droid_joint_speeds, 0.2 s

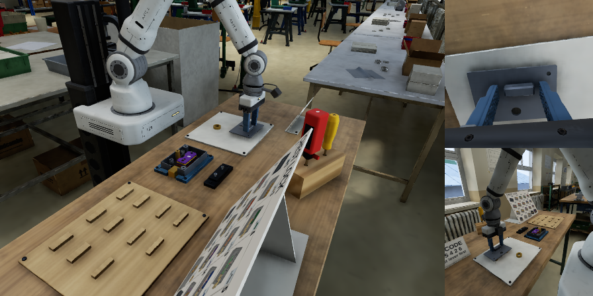R joints -17 28 119 0 33 20, 494 132 31, 0 0 -100, -5 -100 0, 52. Torso joints 508. Base. Camera 843 -729 490, -40 75 -52, 87 48 2

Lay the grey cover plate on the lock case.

[0.00, 0.03, 0.00, 0.00, -0.03, 0.00, 0.52, 0.000, 0.000, 0.000, 0.00]
